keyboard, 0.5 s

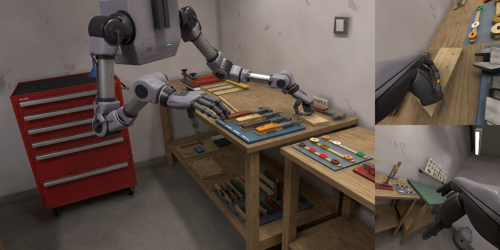R 43 330 854, 53 83 -19, 73 -56 -40, 96, tips 15 -12 123, 26 105 124, 5 106 125, -16 106 122, -40 102 103. L 558 589 1504, 0 100 0, -92 0 38, 3, tips 16 -33 108, 22 -57 109, 5 -44 73, -11 -40 65, -27 -38 58. Base. Camera 606, -3 36 93, 100 8 0

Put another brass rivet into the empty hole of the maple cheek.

L> a14 r48 x3 thumb 0 -1 1 index 0 2 0 middle 0 0 -4 ring 0 0 -4 little 0 0 -1
